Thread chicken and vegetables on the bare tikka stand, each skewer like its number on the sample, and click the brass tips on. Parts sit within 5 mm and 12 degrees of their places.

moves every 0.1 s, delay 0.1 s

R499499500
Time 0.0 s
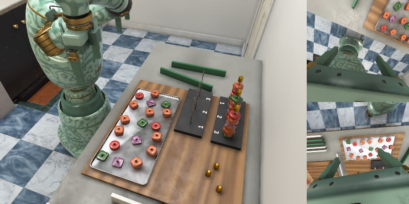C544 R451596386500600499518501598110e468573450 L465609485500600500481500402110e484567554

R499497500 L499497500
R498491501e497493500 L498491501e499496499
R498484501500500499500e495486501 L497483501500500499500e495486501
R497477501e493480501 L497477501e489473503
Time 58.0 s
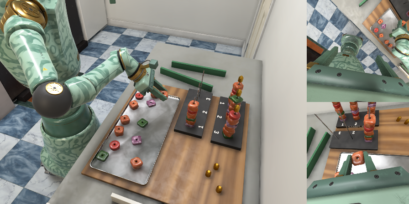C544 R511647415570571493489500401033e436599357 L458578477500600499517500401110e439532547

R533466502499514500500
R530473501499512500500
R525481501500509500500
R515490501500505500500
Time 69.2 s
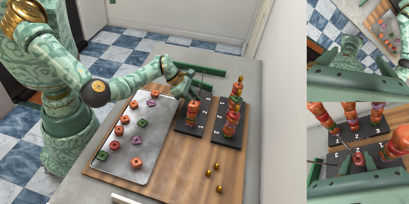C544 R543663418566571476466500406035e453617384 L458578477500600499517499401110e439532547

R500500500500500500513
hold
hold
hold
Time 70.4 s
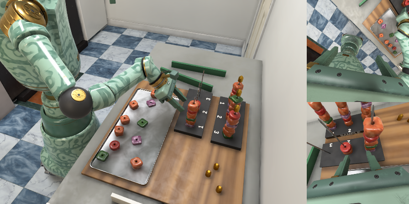C544 R526660411569570483475500403048e443613369 L458578477499600499517499401110e439532547

R460505470500489500500
R461505469500489501500
R461505469500489501500
R461505469500489500500
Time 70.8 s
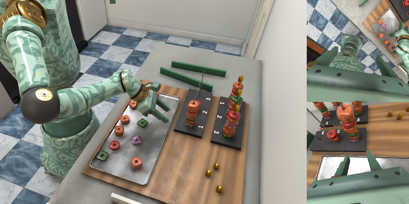C544 R510662399570571494491500400048e427600353 L458578477499600499517499401110e439532547

R461505470500490500500
R461504471500490500500
R463503473500490500500
R466502476500491501500
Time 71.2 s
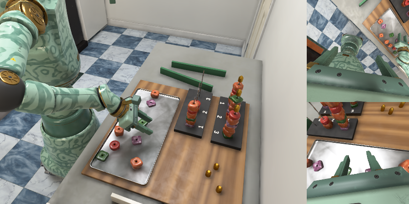C544 R493663387571570504505500400048e415582346 L458578477499600499517499401110e439532547

R472501481500493501500
R483501489500496500500
R494500496500498500500
hold
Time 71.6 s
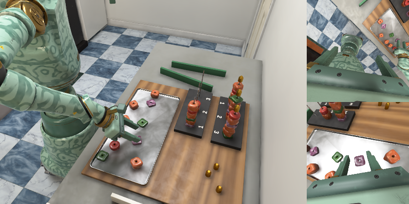C544 R484664380570571510514500401048e409570345 L458578477500600499517499401110e439532547

hold
hold
hold
R500510502
R501520503
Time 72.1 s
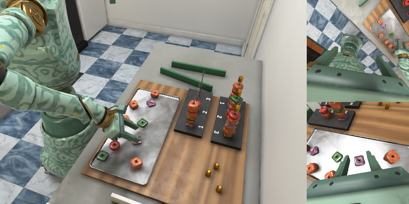C544 R484664380570571510514500401048e409570345 L458578477500600499517499401110e439532547

R501523502
R500518500
R499510500
hold
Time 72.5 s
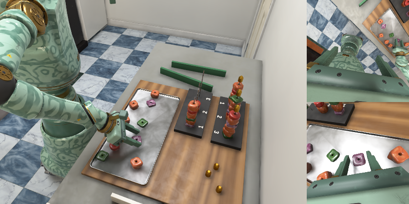C544 R484672381570571510514500401048e412577345 L458578477500600499517500401110e439532547

hold
R500499500500500500485
hold
hold
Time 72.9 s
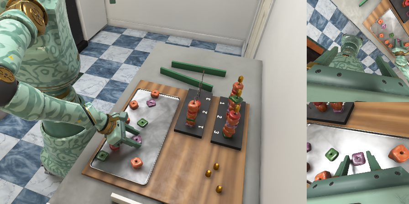C544 R484673381570571510514500401035e412578345 L458578477500600499517499401110e439532547

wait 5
R500499500
hold
hold
hold
R503488502
R508476505500501500500
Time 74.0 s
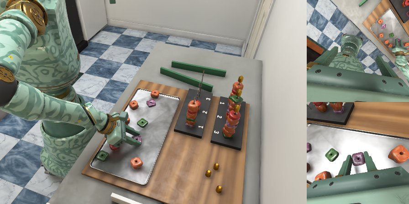C544 R484673381570571510514500401035e412578345 L458578477500600499517500401110e439532547

R516468510500504500500
R522467515500507499500
R528466519500508500500
R531466520500509500500
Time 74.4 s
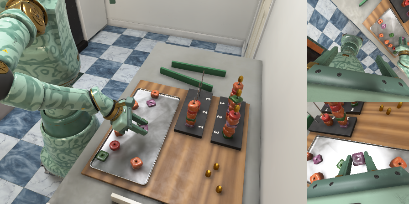C544 R492660385571570505507500400035e412574345 L458578477500600499517500401110e439532547

R532467522500509500500
R533469523500509500500
R535471523500509500500e527535511
R537473523500510500500
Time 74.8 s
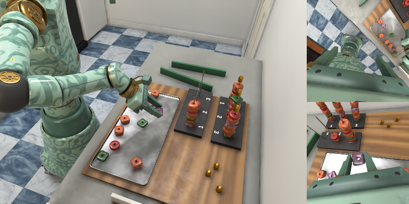C544 R506646394571571496495500400035e417583347 L458578477500600499517500401110e439532547

R538474525500510500500
R537478525500509500500
R538480526499509499500
R539483526500510499500
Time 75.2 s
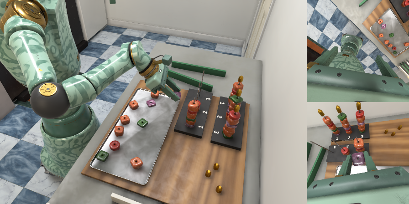C544 R522637404569571487482500402035e433598356 L458578477500600499517500401110e439532547

R539486526500509500500
R537490524500508500500
R532494521500507499500
R526497517499506499500
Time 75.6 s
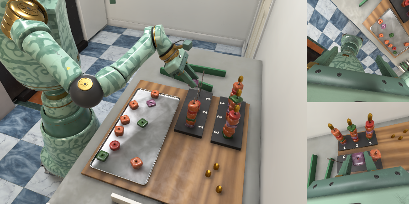C544 R538631415567571479470500405035e451606373 L458578477500600499517500401110e439532547

R515499509499504499500
hold
hold
R499500499
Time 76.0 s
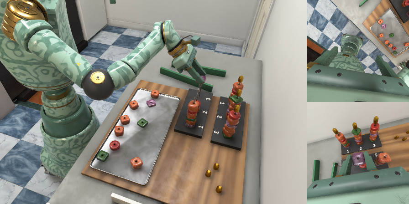C544 R544631418566571475465500406035e457607382 L458578477500600499517500401110e439532547

hold
R499503500
R498505499
R498508499
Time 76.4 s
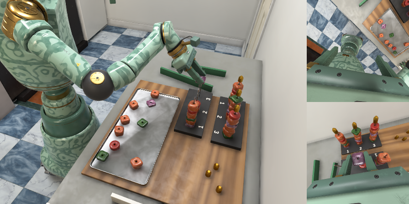C544 R543632418567570475465500406035e457607382 L458578477500600499517499401110e439532547

R499510500
R499514500
R499518501
R499526500
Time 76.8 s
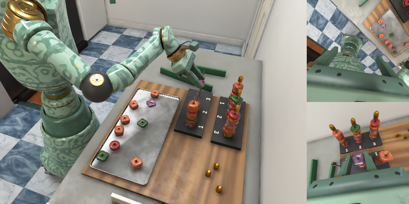C544 R543637418567570475465500406035e456609381 L458578477500600499517499401110e439532547

R499531500
R499530500
R499528500
R499526500
